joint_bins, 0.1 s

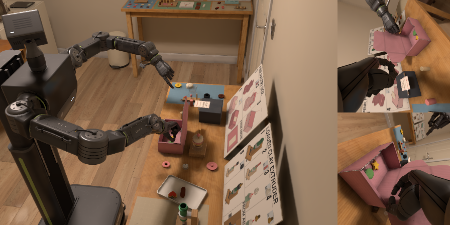R joints 87 24 -108 91 57 -29 -6, 586 25 86, 53 -5 -85, 10 99 0, 0, tips 15 31 91, 16 47 92, 5 37 62, -8 33 55, -18 33 50. L joints 27 81 -27 112 88 -40 -55, 526 348 185, 57 18 -80, -39 92 -7, 0, tips 28 -66 79, 25 -92 102, 4 -34 54, -8 -31 50, -18 -32 45. Torso joints 701. Base. Camera 737 -993 1029, -14 78 -61, 99 14 -4

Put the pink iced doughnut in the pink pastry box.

134 134 119 131 148 139 105 67 128 124 128 127 132 128 128 128 128 128 128 128 128 128 128 128 128 128 128 128 128 128 0 128 128 128 128 128 128 128 128 128 128 128 128 128 128 128 128 128 128 128
